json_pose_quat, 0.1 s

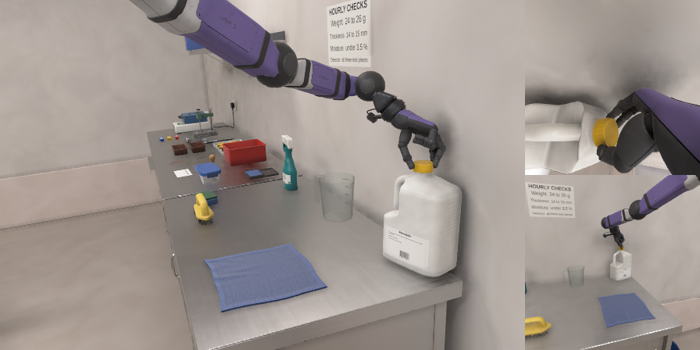R 632 101 275, -15 -44 -89, 95 -31 -1, 39, tips 15 20 122, 24 74 123, 4 72 124, -8 29 64, -17 31 56. Base. Camera -23 -741 579, 26 92 -29, 95 -30 -8
{"arm": {"position": [0.632, 0.101, 0.275], "rotation": [0.135, 0.785, 0.571, -0.196], "gripper": 0.039, "thumb": [0.015, 0.020, 0.122], "index": [0.024, 0.074, 0.123], "middle": [0.004, 0.072, 0.124], "ring": [-0.008, 0.029, 0.064], "little": [-0.017, 0.031, 0.056]}, "base": [0.000, 0.000, 0.000]}

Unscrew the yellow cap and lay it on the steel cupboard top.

{"arm": {"position": [0.632, 0.102, 0.270], "rotation": [0.138, 0.786, 0.571, -0.193], "gripper": 0.024, "thumb": [0.016, 0.064, 0.102], "index": [0.022, 0.057, 0.120], "middle": [0.005, 0.040, 0.108], "ring": [-0.008, 0.029, 0.062], "little": [-0.017, 0.031, 0.057]}}
